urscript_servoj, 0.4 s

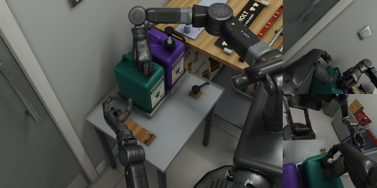R joints 100 37 -88 59 126 -97 -95, 554 -227 270, 2 1 -100, -50 86 0, 58, tips 15 10 125, 24 83 126, 7 83 126, -10 40 66, -22 39 59. L joints 51 35 -51 108 24 -18 120, 562 -14 330, 13 -99 0, -99 -13 0, 50, tips 15 -14 124, 24 -79 126, 6 -80 126, -10 -40 66, -21 -39 60. Torso joints 191. Base. Camera 127 541 1397, 29 -47 -83, -91 -41 -8
servoj([1.7456, 0.6499, -1.5292, 1.0340, 2.2033, -1.6851, -1.6652]) # right
rq_move(102) # right
set_thumb([0.015, 0.010, 0.125]) # right
set_index([0.024, 0.083, 0.126]) # right
set_middle([0.007, 0.083, 0.126]) # right
set_ring([-0.010, 0.040, 0.066]) # right
set_little([-0.022, 0.039, 0.059]) # right
servoj([0.8892, 0.6101, -0.8988, 1.8904, 0.4172, -0.3211, 2.0937]) # left
rq_move(122) # left
set_thumb([0.015, -0.014, 0.124]) # left
set_index([0.024, -0.079, 0.126]) # left
set_middle([0.006, -0.080, 0.126]) # left
set_ring([-0.010, -0.040, 0.066]) # left
set_little([-0.021, -0.039, 0.060]) # left
set_torso([0.191])
set_base([0.000, 0.000, 0.0000])

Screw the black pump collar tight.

servoj([1.7473, 0.6498, -1.5304, 1.0340, 2.2021, -1.6842, -1.6627]) # right
rq_move(132) # right
set_thumb([0.015, 0.015, 0.125]) # right
set_index([0.024, 0.077, 0.126]) # right
set_middle([0.007, 0.076, 0.126]) # right
set_little([-0.021, 0.039, 0.059]) # right
servoj([0.8895, 0.6101, -0.8993, 1.8896, 0.4175, -0.3206, 2.0937]) # left
rq_move(121) # left
set_middle([0.006, -0.079, 0.125]) # left
set_base([0.000, 0.000, 0.0002])
